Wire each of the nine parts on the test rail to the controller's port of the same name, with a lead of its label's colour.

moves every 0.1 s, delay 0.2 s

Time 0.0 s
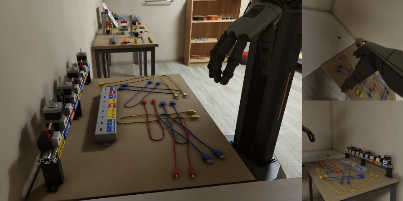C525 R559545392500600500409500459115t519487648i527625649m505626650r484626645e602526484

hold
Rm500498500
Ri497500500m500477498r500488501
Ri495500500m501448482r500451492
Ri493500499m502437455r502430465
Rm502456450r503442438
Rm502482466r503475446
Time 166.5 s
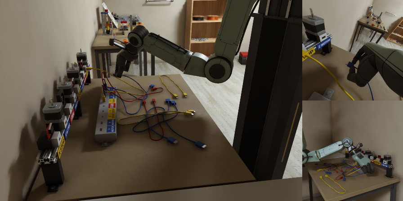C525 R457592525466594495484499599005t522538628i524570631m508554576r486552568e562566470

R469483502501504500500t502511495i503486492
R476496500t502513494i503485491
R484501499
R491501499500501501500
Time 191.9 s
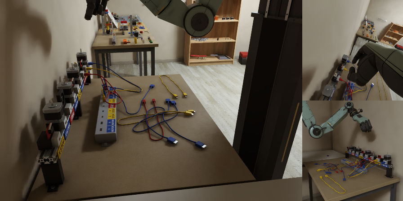C525 R442524487465594498490499599005t522539629i524574630m508552589r487548580e540521461

hold
hold
hold
B496500500
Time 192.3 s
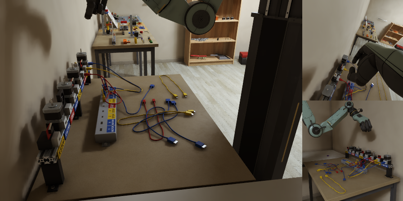C525 R442524487465594498490499599005t522539629i524574630m508552589r487548580e540520461

B485500500
B471500500
B463500500
B464500499
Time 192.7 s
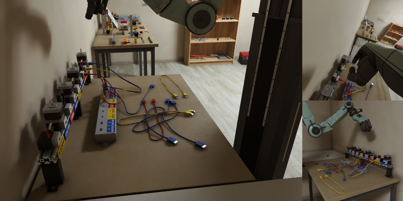C525 R444524487466594498490498599005t522539629i524574630m508552589r487548580e543520462

B474500499
B488500500
hold
hold
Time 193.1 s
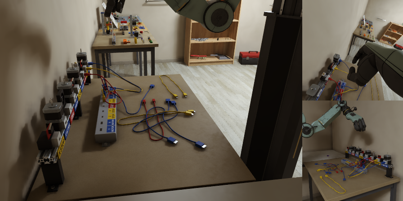C525 R460522494465593498490499600005t522539629i524574630m508552589r487548580e556520468

hold
hold
hold
hold
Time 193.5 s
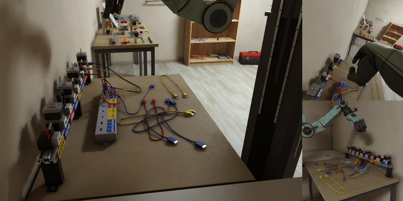C525 R458524493465594498490499599005t522539629i524574630m508552589r487548580e557520468

hold
R499504500500496498500t500498500i499502500
R502506502500492497500t500496500i499505500
R504508504500487496500
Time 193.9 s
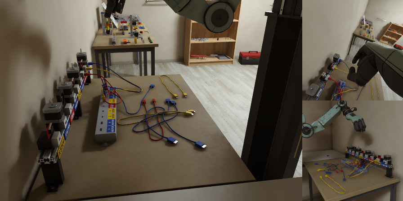C525 R459523493465594498490499599005t522539629i524574630m508552589r487548580e557520468

R505512504500482494500
R505516504500477492500
R505518504500473492500
R507519504500471492500
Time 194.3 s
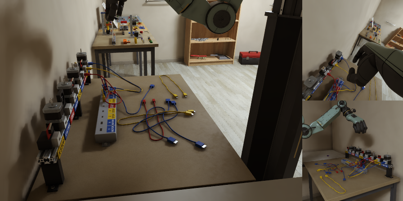C525 R460527494473596492471500596011t522535629i523578630m508553590r487548580e560522470

R508519503500470493500
R508518503499470494500
R507519503499471494500
R506520503499471494500
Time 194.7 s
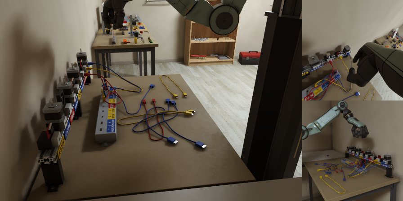C525 R464536495491598484433506574011t522535629i523579630m508553590r487548580e565523474

R506521503499470495500
R507520504498470496500
R508520504498470496500
R508520504498470496500
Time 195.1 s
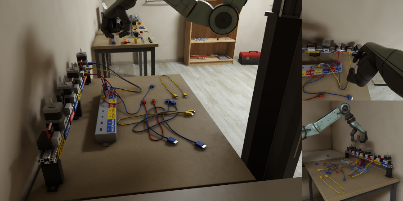C525 R467545497507598482408514537011t522535629i523579630m508553590r487548580e567523478

R508520503497471497500
R508520503497470497500
R508520503498470497500
R508520502498470497500
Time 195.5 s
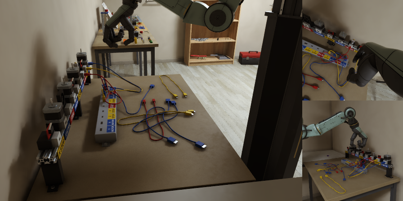C525 R471554498521597486402520492011t522535629i523579630m508553590r487548580e564522483

R509520502498470497500
R509520502498470497500
R508520502498470497500
R508519501498470497500
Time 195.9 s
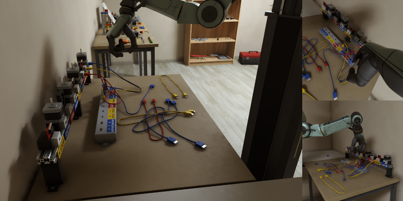C525 R476563500530595494417523448011t522535629i523579630m508553590r487548580e557519488

R509519501498470497500
R509519501499470497500
R509518501499470497500
R510518501498470497500
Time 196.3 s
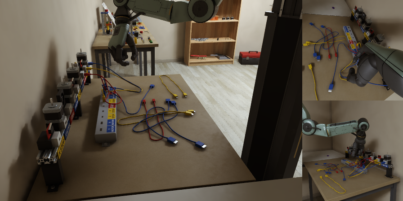C525 R480572501535594506451524416011t522535629i523579630m508553590r487548580e549514491

R510518502498470497500
R511517501498470497500
R511517501497470497500
R512516501497470497500
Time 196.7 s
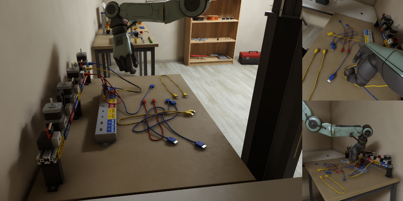C525 R484580502533592520495523403011t522535629i523579630m508553590r487548580e541509491

R512515502497471497500
R513516502497471497500
R513516502496470497500
R513514501496470496500
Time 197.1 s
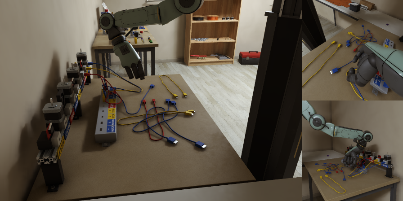C525 R489587503526592529539517410011t522535629i523579630m508553590r487548580e536506488

R513513501496471496500
R513513501496472496500
R512511501496475495500
R508508501497480496500
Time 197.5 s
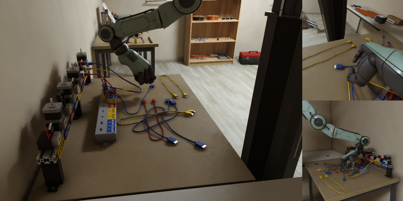C525 R494594505516593533576509436011t522535629i523579630m508553590r487548580e535507484

R506506501498485497500
R504504500499491497500
R502502500499496498500
R500500500500498500500
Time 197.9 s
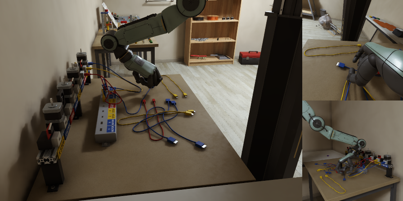C525 R498598505511594532593501463011t522535629i523579630m508553590r487548580e537509480

hold
hold
hold
R500500500
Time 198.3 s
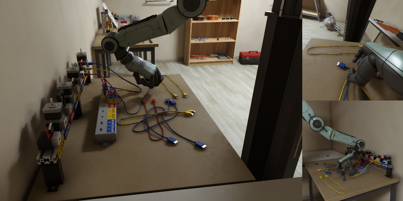C525 R499599505511594533594500467011t522535629i523579630m508553590r487548580e538509479

hold
hold
R503502506
R505504513499499500500
R505506515
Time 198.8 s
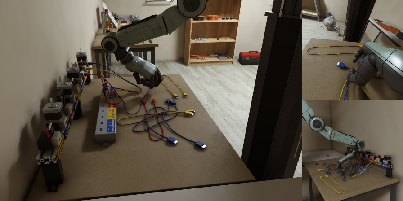C525 R499599505511594533594500467011t522535629i523579630m508553590r487548580e538509479

R504506515500499500500
R504509511
R503512505t500502500i500498500
R501510501t500505500i500495500
